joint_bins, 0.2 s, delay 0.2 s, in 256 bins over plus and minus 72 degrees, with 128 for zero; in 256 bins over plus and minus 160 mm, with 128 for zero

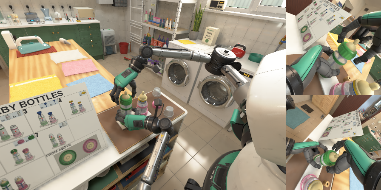R joints 113 47 -96 93 117 -61 -32, 535 -100 1033, 2 -1 -100, 29 96 0, 68, tips 15 5 124, 24 88 125, 6 88 125, -10 40 66, -21 39 60. L joints 42 1 -67 102 -40 -93 147, 529 -100 956, 83 -45 -34, -48 -88 0, 52, tips 16 -14 125, 24 -80 125, 7 -81 125, -10 -43 56, -22 -42 51. Torso joints 230. Base. Camera 198 234 1420, 46 -64 -61, -78 -62 6

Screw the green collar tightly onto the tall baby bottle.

126 112 130 105 134 101 90 181 128 128 128 128 128 128 128 128 128 128 128 128 128 128 128 128 128 128 128 128 128 128 97 128 128 128 128 128 128 128 128 128 128 128 128 128 128 128 128 128 128 128
